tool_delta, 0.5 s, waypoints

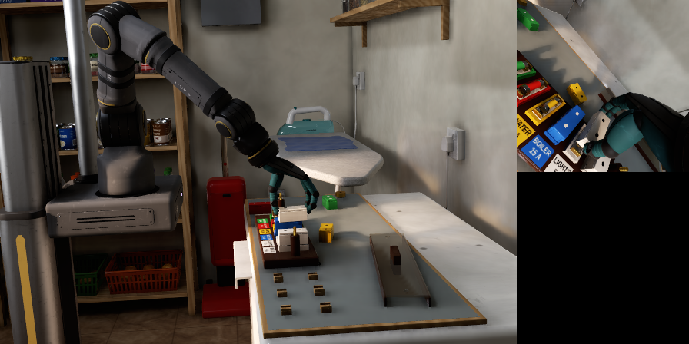R 55 301 1192, 0 100 0, 100 0 8, 50, tips 13 9 105, 20 71 105, 6 71 105. Base. Camera 399, -1 18 98, 100 4 0

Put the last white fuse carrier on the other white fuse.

R493494513501500502485t503528494i499484498m499486498
